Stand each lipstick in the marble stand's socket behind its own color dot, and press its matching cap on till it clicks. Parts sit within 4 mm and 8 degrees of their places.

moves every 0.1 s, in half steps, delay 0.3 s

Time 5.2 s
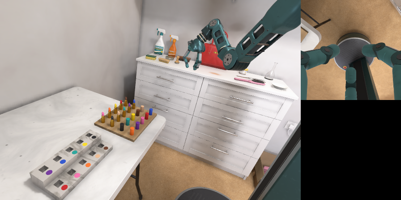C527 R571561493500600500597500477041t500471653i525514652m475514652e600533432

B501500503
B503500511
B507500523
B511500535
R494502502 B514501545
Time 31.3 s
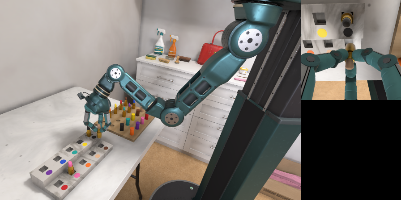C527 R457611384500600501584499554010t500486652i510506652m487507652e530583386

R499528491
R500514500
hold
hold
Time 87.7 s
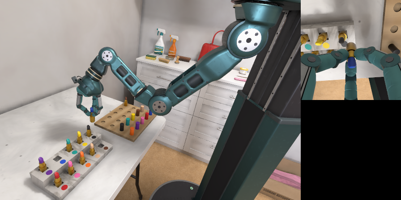C527 R447598393501600500587499549010t500487652i513507652m490506652e517574390

R453500406500500500500
R460524418
R467550433
R479564456
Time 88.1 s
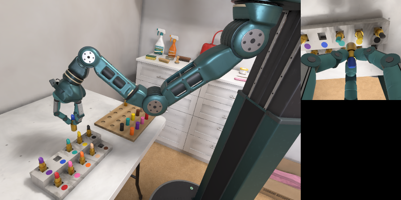C527 R437594372500600500588500548010t500487652i513507652m490506652e510569380

R489566478
R497554495
R500536500
R500516500
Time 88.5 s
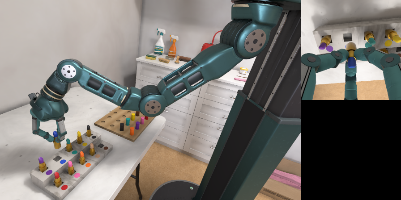C527 R429603357501600500588499548010t500487652i513507652m490506652e507565373

R500506500
hold
hold
hold
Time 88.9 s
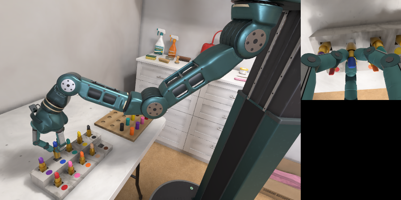C527 R429612356500600500588500548010t500487652i513507652m490506652e509567372

R498504501
R498508501
R500510500
R500510500
R500510500
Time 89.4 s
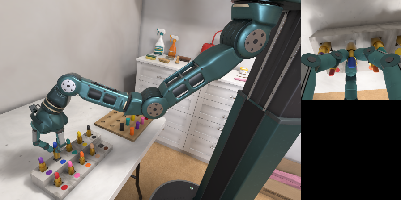C527 R429612356500600500588500548010t500487652i513507652m490506652e509567372

R500510500
R500512500
R500512500
R500512500
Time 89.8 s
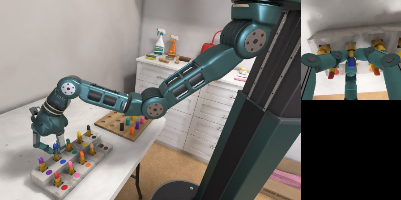C527 R429614356500600500588500548010t500487652i513507652m490506652e509567372

R500510500
R500506500
hold
hold
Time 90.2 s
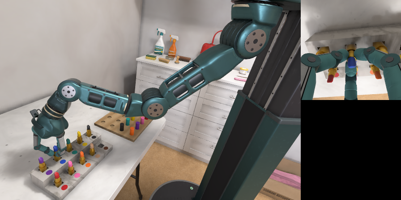C527 R429617356500600500588500548010t500487652i513507652m490506652e509568373

R500502500t500509496i488493493m511493493
Rt500503499i496498498m504498498
Rt500499500i501500500m499500500
Rt500499500
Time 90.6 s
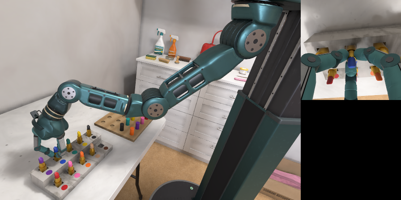C527 R429618356500600500588500548010t500487652i513507652m490506652e509568372

Rt500498500i501501500m499501500
R500498500t500498500i502501500m498501500
R500490500t500494500i505503500m494504500
R501478502t500489500i509505500m489506500
R502458506t500489500i509505500m489506500
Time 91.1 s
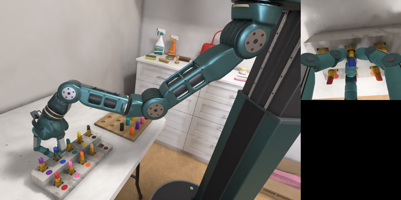C527 R429618356500600500588500548014t500485652i515508652m488507652e509568372

R504444517
R514444541
R525456568
R532474587t500499500
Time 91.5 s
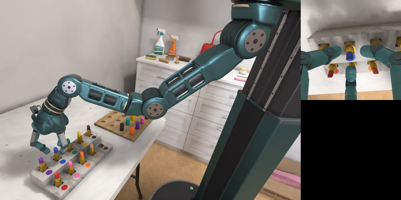C527 R429611357500600500588500548036t500473652i523513652m478513652e509567373

R534490598
R537502601
R538504600
R537506598
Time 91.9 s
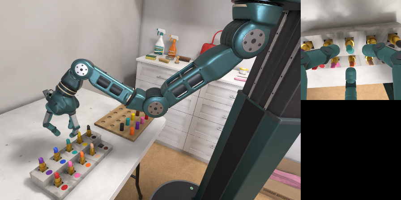C527 R434603369499600500588501548041t500471652i525515652m475514652e511570379

R536506600500498500500
R536506600
R536506600
R537506598
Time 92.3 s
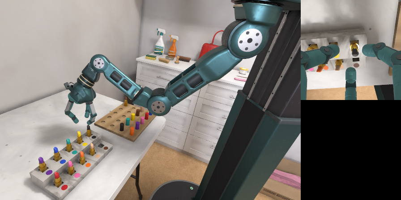C527 R443604394499600500588501548041t500471652i525515652m475514652e516574389

R537504598
R537504601500498497500
R537504601
R536506600
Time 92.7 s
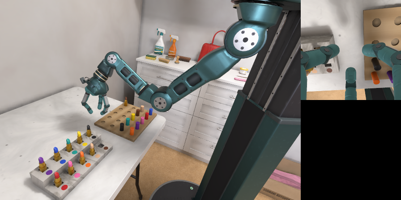C527 R451605415499600500587501549041t500471652i525515652m475514652e521575399

R536506600
R536504600
R537506598
R537506598
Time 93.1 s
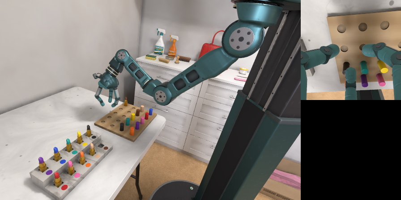C527 R458607437500600500587500550041t500471652i525515652m475514652e524574410

R536506600500498500500
R536506600
R535510595
R530516581
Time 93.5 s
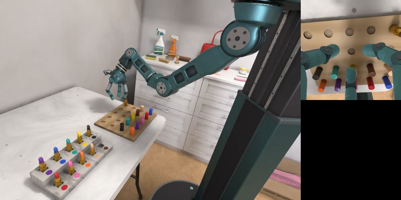C527 R466608458500600499587500550041t500471652i525515652m475514652e527569421

R525520563
R515520538
R507520520503500500500
R502512506
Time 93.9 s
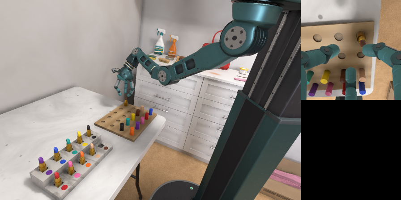C527 R473610476500600499586500551041t500471652i525515652m475514652e528560433

R501504502
hold
hold
R499518498t500505500i496498500m504498500
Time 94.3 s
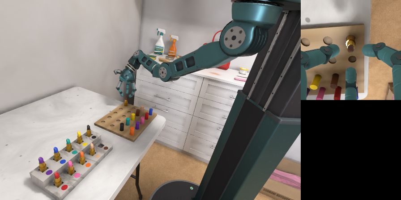C527 R475614481500600500586500551041t500471652i525515652m475514652e529557437

R499536498
R499542498t500505500i496497500m504498500
R498540501t500505500i496497500m504498500
R500532500t500505500i496497500m504498500
R500520500t500505500i496497500m504498500
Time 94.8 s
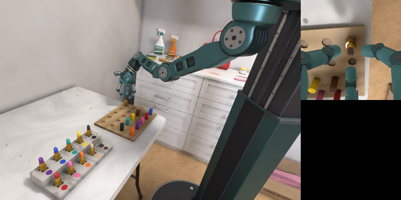C527 R475618481500600500586500551035t500475652i523513653m478513652e529557437

Rt500505500i495497500m504498500
Rt500505500i495497500m504498500
Rt500505500i495497500m504498500
Rt500505500i495497500m504498500
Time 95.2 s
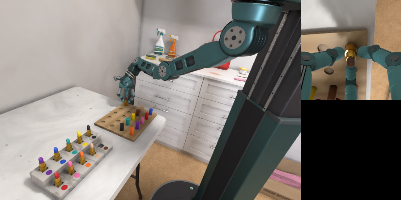C527 R475625481500600500586500551024t500481652i518510653m482510652e528556438

Rt500505500i495497500m504498500
Rt500502499i496498498m503498499
Rt500507496i490494494m510494495
R500500500t500512493i484491489m515491490
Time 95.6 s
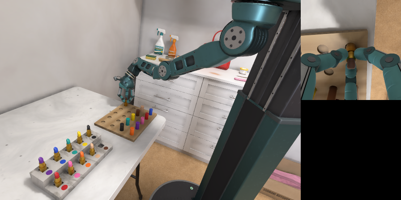C527 R475625481500600500586500551013t500486653i513507653m486508653e528556438

R499482498t500512493i484491489m516491489
R499464491m516491490
R495454465m515491491
R491456435
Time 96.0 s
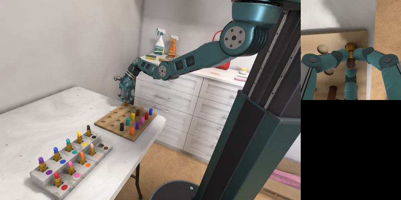C527 R475625481500600500586500551010t500488652i511507653m487507652e528556438

R487466409i485491491
R485480395
R484488389
R482492391498502501500
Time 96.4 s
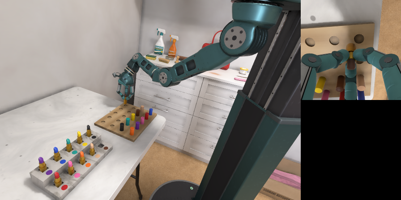C527 R474616474500600500586500551010t500488652i511507652m487507652e530563431

R483492392
R485492391499502498500
R484492389
R484494389
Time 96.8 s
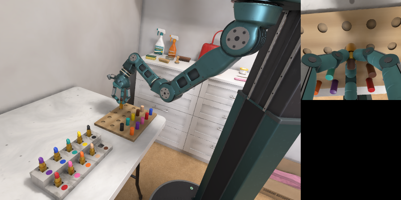C527 R470613451500600500587500550010t500488652i511507652m487507652e532575417

R484494389
R482494391498502501500
R483492392
R485494391
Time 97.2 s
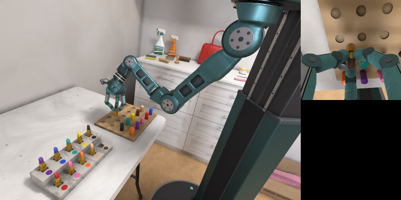C527 R467611431500600500587500549010t500488652i511507652m487507652e533581404

R485500391
R485510395500502500500
R486526417
R490540441
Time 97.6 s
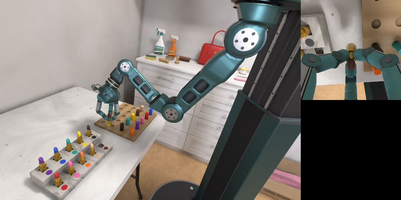C527 R463610404500600500587500549010t500488652i511507652m487507652e533584393

R495540469
R499530488
R502516499
R500506500
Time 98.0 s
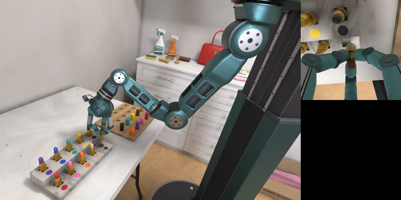C527 R460615386500600500588500548010t500488652i511507652m487507652e535586385

hold
hold
hold
R498502501
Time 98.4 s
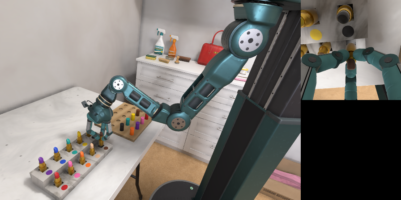C527 R460619384500600500588500548010t500488652i511507652m487507652e537586385

R497504502
R498508501
R500510500
R500512500
R499510498
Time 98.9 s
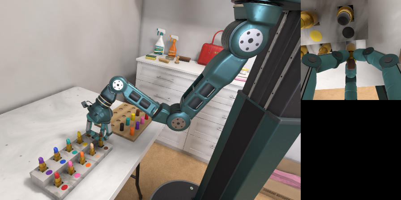C527 R460620384500600500588500548010t500488652i511507652m487507652e536586385

R500510500
R500512500
R500512500
R500510500
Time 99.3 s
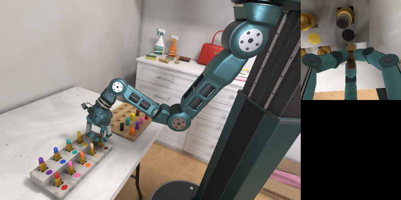C527 R460622384500600500588500548010t500488652i511507652m487507652e537587385

R500508500
hold
hold
Rt500510495i485492491
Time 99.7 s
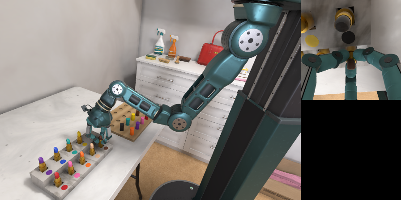C527 R460624384500600500588500548010t500488652i511507652m487507652e538587384

Rt500505497i493496496m507496496
R500502500t500499500i500500501m500500501
Ri501500500m499500500
Rt500499500i501501500m499501500
R500500500t500498500i502501499m498501499
R500498500t500497500i503502500m497501500
R500488500t500490500i508505500m492505500
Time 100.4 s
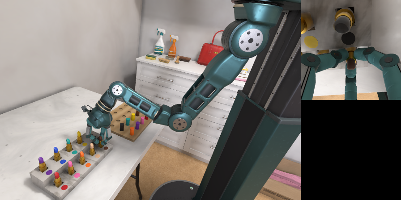C527 R460625384500600500588500548014t500486652i513508653m486508652e538587384

R501478502t500487500i511506500m490506500
R505458504m493504500
R511440509
R530440528
R552454546
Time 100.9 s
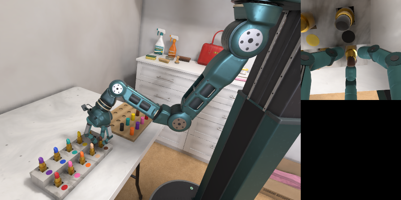C527 R460623384500600500588500548031t500476652i520512652m479512652e537587384

R570478558
R579500567
R581518570t500499500
R577526568
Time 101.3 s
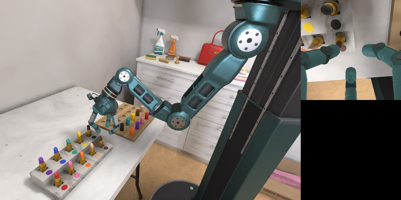C527 R466611390499600500588501548040t500472652i525514652m476514652e538587387

R567530558
R554530545
R532528529
R515524514
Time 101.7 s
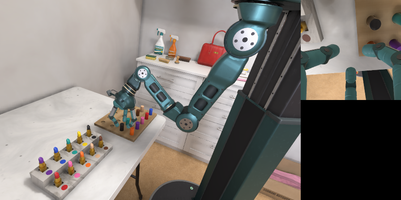C527 R483614405499600500588501548041t500471652i525514652m475514652e550591389

R506516505
hold
hold
hold
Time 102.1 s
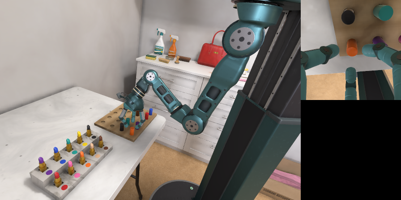C527 R491620411499600500588501548041t500471652i525514652m475514652e557592388

R499516498t500504500i496498500m504498500
R499532498
R500534500i496498500
R500526500t500504500i496498500m504498500
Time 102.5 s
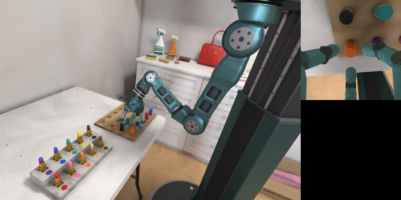C527 R491621412500600500588500548041t500471652i525514652m476514652e557592388

R500514500i496498500
Rt500504500i496498500m504498500
Rt500504500i496498500m504498500
Ri496498500m504498500
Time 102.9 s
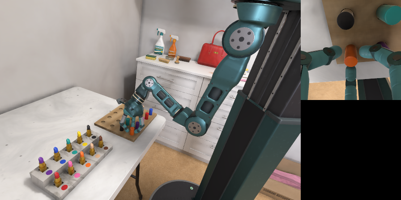C527 R491627412500600500588500548031t500475652i521512652m480512652e559592387

Rt500504500i496498500m504498500
Rt500504500i496498500m504498500
Ri499500500m502499500
R500498500t500504498i493496496m507496496
